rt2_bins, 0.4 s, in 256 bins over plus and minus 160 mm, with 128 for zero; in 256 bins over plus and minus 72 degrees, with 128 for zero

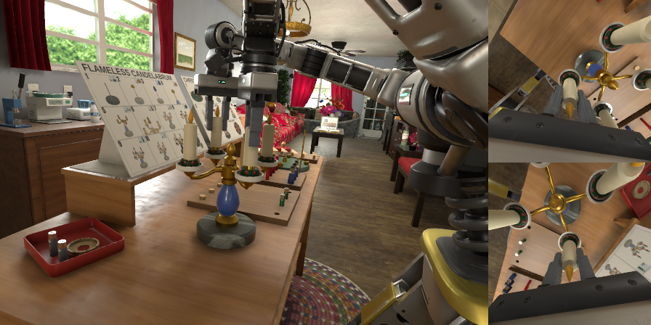R 506 -82 253, 0 0 -100, 72 69 0, 27. L 365 47 254, 0 0 -100, 56 -83 0, 27. Base. Camera 185 566 340, 34 -91 -24, -93 -36 7

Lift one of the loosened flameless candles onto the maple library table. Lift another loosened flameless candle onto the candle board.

0 129 128 131 128 128 209 255 128 128 130 128 128 210 255 128 128 128
